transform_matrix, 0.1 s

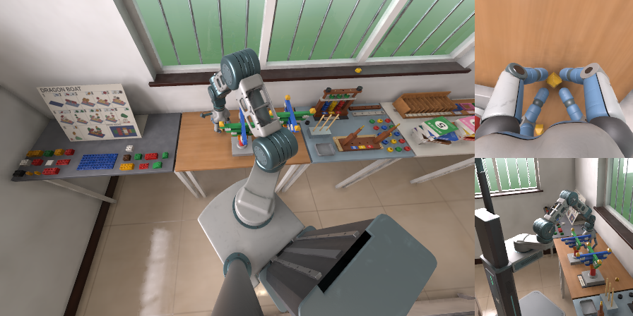R 562 -178 766, 1 0 -100, 47 -88 0, 35, tips 0 -27 157, 27 0 158, 0 27 158, -27 0 158. Base. Head -36 61. Camera -7 124 1530, 39 -29 -88, -59 -80 0
matrix: 0.882 0.472 0.006 0.562 0.472 -0.882 0.000 -0.178 0.005 0.002 -1.000 0.766; gripper: 0.035; thumb: 0.000 -0.027 0.157; index: 0.027 0.000 0.158; middle: 0.000 0.027 0.158; ring: -0.027 0.000 0.158
base: 0.000 0.000 0.000
head: -0.636 1.066

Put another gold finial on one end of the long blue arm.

matrix: 0.882 0.472 0.007 0.562 0.472 -0.882 0.000 -0.178 0.006 0.003 -1.000 0.757; index: 0.026 0.000 0.158
